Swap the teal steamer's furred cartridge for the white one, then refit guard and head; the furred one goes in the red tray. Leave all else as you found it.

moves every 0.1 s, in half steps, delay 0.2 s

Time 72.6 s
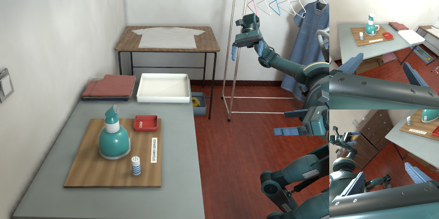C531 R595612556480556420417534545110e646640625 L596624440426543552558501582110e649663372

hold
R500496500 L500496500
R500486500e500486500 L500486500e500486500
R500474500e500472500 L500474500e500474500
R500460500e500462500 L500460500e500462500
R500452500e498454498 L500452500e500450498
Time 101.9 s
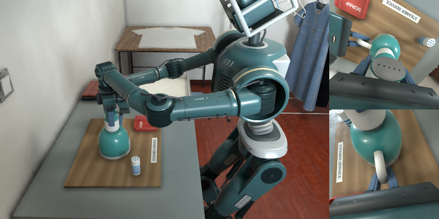C531 R448683511500579439400500500018e514638581 L448654490500600501517501401062e499609434

L500500502500458500490
L500500502500422500490
L500500502500404498500e500510504
L500500502500400498500
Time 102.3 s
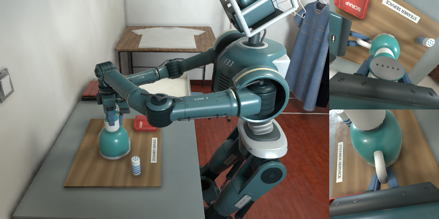C531 R448683511500579439400500500018e514638581 L449654490500600500527500404057e499609434

L500500502500398498500
L500500502500398498500
L500498502500398498500
L500498502500398496500
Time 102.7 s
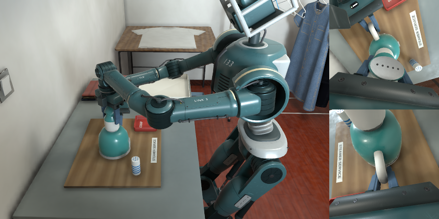C531 R448683511500579439400500500018e514638581 L448654490499600500583501444057e499610434

L500498502500400496500
L500498502502400496500e501512508
L502498500502400496500
R500500500500500500527 L502498502502400496500
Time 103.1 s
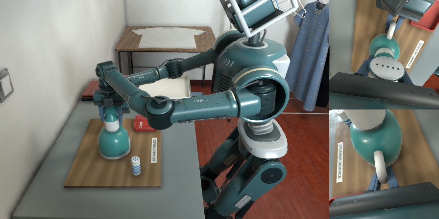C531 R448683511500579439400500500018e514638581 L448654490498600500599502514057e499611434

L500498502502400496500
L500498502502400496500
L500498502504398496500
R500498500 L500498502504400498500
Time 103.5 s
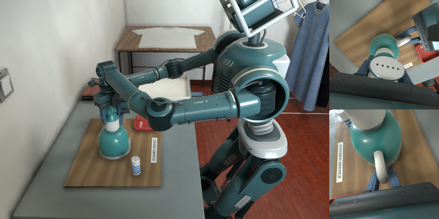C531 R448683511500579439400500500029e514638581 L448654490498600498564502577057e499613435

R500498500 L500498502504412498500
L500494502504428498500
L500488502504458500500
L502480502
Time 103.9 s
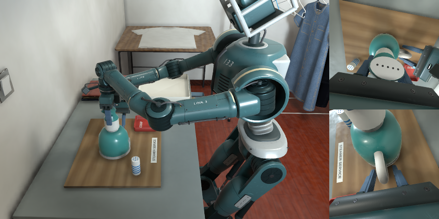C531 R448683511500579439400500500045e514638581 L448654490499600498500502600057e499614436

L500466500500498500500
L500454500e498468500
L500452500e496458500
L500458498e498456496
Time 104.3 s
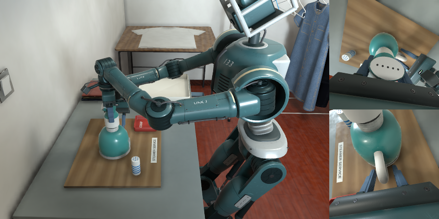C531 R448683511500579439400500500045e514638581 L449649490500600499481500598057e499612436

L500470498e498468498
L500482500
L500492500
hold
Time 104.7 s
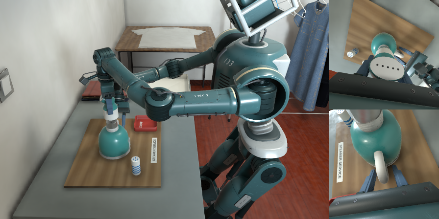C531 R448683511500579439400500500045e514638581 L449641490500600499481501598057e499604436

hold
hold
R500490504500500500504 L497502488500502500500
R501474510500500500515 L496502474500504500500
R499450516500502500500 L489504449500506500500
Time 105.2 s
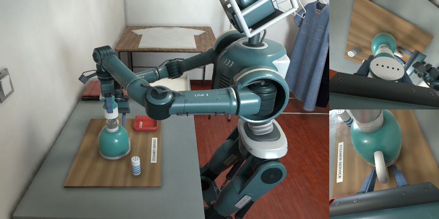C531 R448683511500579439400500500045e514638581 L449640490500600499481501598057e499604436

R502434520502506500500 L486504427500508500500
R503426514504518498500 L482506409500510500500
R508428505508528495500 L481510401500512500500
R508428499508534495500 L479524401500514500500
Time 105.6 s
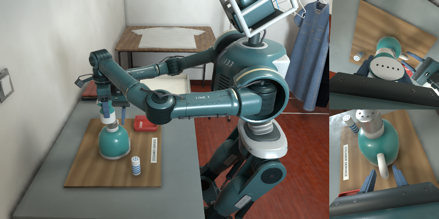C531 R448674514499579439400500502045e514635585 L446641480500600499485501599057e499604429

R510430497510536495500 L482540409500514500500
R509436491509536493500 L486564429500510500500
R509444483507536493500 L490582451
R506458477507536493500 L496598472
